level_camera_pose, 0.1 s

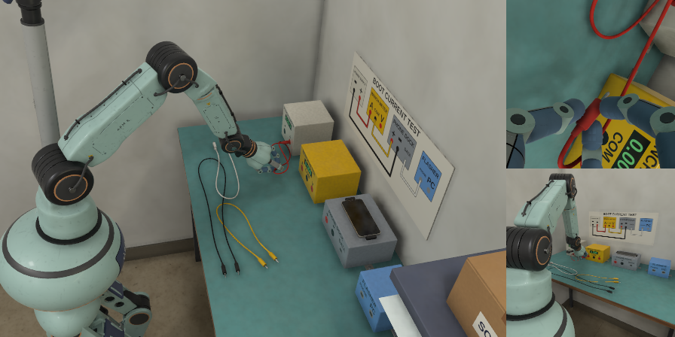R 104 1055 1258, 62 72 32, 73 -68 11, 13, tips 0 -14 146, 16 8 145, -9 7 146. Base. Camera 1119, 1 65 76, 100 -2 0
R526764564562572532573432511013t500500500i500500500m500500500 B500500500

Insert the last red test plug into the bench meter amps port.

R528764565565569532574433495000t500503499i498499499m503496498
